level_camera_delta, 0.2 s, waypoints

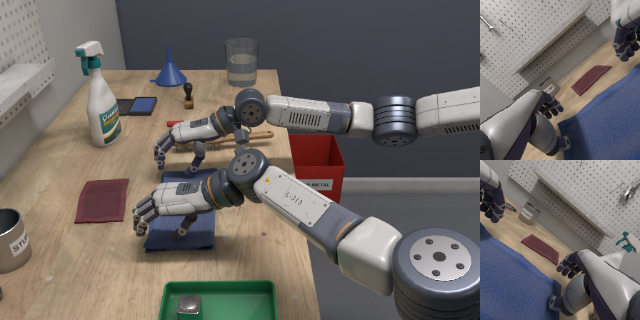R -153 528 811, -41 91 -4, -91 -41 -7, 47, tips 15 16 124, 21 78 125, 4 78 125, -12 79 122, -28 80 109. L -152 529 605, -41 91 3, 91 41 -7, 47, tips 15 -16 124, 21 -78 125, 4 -78 125, -13 -78 121, -28 -80 109. Base. Camera 1449, 0 53 85, 100 1 0

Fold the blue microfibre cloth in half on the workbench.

R490480500500500496499t499501500i500500500m500500500r500500499l500500500 L490480500499500495501t500500500i500500500m500500500r500500500l500500500 B500500500
